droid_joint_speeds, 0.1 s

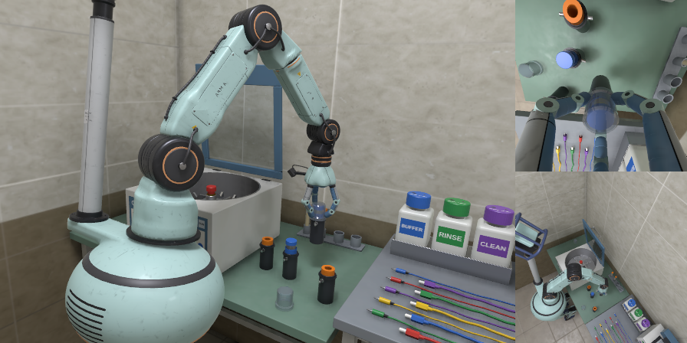R joints 23 23 112 5 36 -6, 404 -184 911, 2 -1 -100, 93 -36 2, 36, tips 0 -26 146, 21 13 146, -24 13 146. Torso joints 267. Base. Camera -601 -596 1296, 82 52 -24, 54 -84 4

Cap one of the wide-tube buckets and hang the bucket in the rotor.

[-0.44, -0.53, 0.23, -0.15, 0.21, 0.76, 0.85, 0.000, 0.000, 0.000, 0.000, 0.000, 0.000, 0.000, 0.000, 0.000, 0.000, 0.000, 0.000, 0.00]
